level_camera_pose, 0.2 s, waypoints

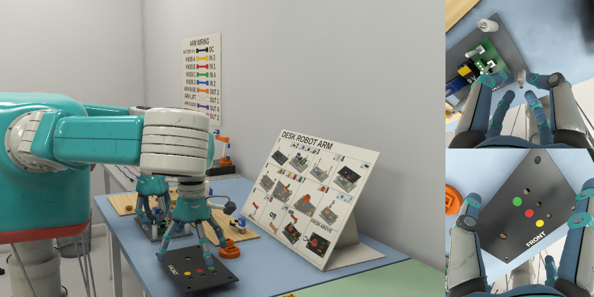R -68 392 867, 0 100 1, -91 1 -42, 126, tips 0 -73 123, 95 0 110, 0 72 124, -96 0 109. L -184 392 1066, 1 100 7, 64 4 -77, 27, tips 0 21 123, 20 0 123, 0 -20 123, -20 0 123. Base. Camera 450, 0 19 98, 100 1 0
R483598467500600501409501458126t500500500i500500500m500500500r500500500 L454598517501600507564504423027t500500500i500500500m500500500r500500500 B500500500

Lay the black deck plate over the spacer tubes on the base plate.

Ri502500498 L454592520501600507564504423036t500504500i505500500m500496500r496500500
